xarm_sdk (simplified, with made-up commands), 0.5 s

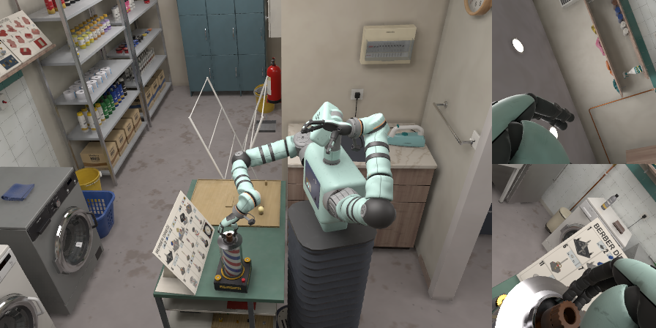R 439 33 1148, 0 0 -100, 100 -9 0, 30, tips 12 18 105, 20 60 105, 5 61 106. L 156 260 1711, 81 54 -21, -58 69 -44, 81, tips 13 10 103, 18 -89 104, 3 -90 105. Base. Camera 511 1226 2340, -11 -81 -57, -98 17 -6
right.set_servo_cartesian([438.6, 33.3, 1148.1, 180.0, 0.2, 84.8])
right.set_gripper_position(314)
right.move_thumb(12.0, 18.2, 104.8)
right.move_index(19.9, 60.4, 105.1)
right.move_middle(5.2, 60.7, 105.7)
left.set_servo_cartesian([155.7, 259.5, 1710.6, -115.5, 60.5, -78.7])
left.set_gripper_position(850)
left.move_thumb(12.8, 10.4, 103.3)
left.move_index(17.8, -89.1, 104.2)
left.move_middle(3.4, -89.6, 105.2)
base.move(0.0, 0.0, 0.0)

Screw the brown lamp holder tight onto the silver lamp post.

right.set_servo_cartesian([439.3, 31.7, 1147.4, 180.3, 0.4, 140.0])
right.set_gripper_position(312)
right.move_thumb(12.0, 18.0, 104.8)
right.move_index(19.8, 60.5, 105.1)
right.move_middle(5.2, 60.5, 105.7)
left.set_servo_cartesian([155.6, 257.2, 1710.9, -115.4, 60.7, -78.6])
left.move_thumb(12.7, 10.3, 103.3)
left.move_index(17.8, -89.0, 104.3)
